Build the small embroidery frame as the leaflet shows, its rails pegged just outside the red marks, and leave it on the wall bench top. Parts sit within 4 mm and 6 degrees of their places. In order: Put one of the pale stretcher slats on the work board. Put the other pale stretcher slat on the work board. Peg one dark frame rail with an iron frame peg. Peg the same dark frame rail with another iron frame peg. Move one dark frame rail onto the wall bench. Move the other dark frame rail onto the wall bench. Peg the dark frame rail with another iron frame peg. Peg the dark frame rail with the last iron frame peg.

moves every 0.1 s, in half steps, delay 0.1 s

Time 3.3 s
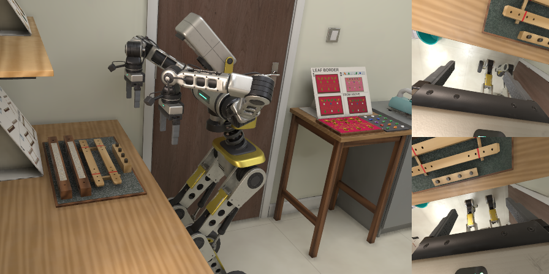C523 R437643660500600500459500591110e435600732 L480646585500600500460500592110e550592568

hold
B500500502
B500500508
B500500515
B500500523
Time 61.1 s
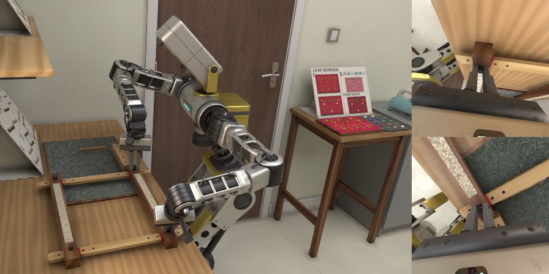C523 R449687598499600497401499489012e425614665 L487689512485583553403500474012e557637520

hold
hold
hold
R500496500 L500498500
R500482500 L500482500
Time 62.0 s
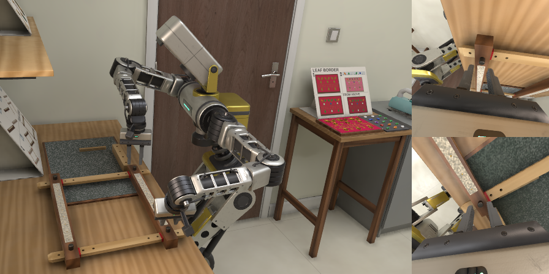C523 R449676598499600497401499489030e426608667 L487678512485583553404499474030e557637520

R500410500e514460511 L498410501
R500428500e512470507 L500428500
R500452500 L500452500
R500476500 L500476500
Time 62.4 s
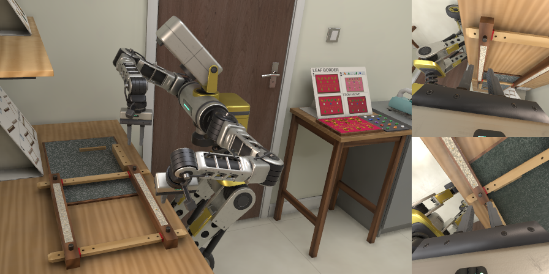C523 R449659598499600496401499489030e429601669 L487661512485583553404499474030e554636519

hold
hold
hold
hold
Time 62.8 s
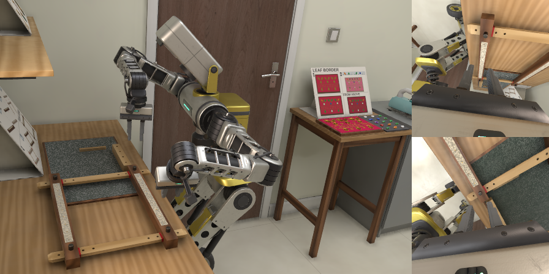C523 R449657598499600497401499489030e429600669 L487659512485583553404499474030e554636518

hold
hold
hold
hold
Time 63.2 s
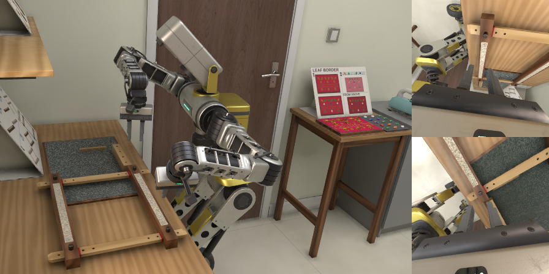C523 R449657598499600497401499489030e429600669 L487659512485583553403500474030e554636518

hold
hold
hold
hold
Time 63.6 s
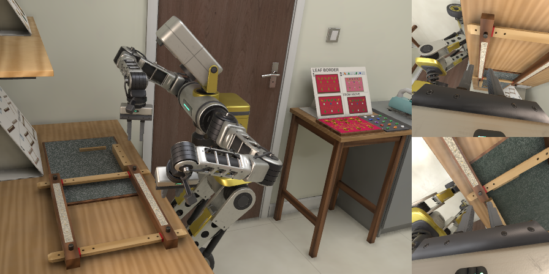C523 R449657598499600497401499489030e429600669 L487659512485583553403500474030e554636518

done
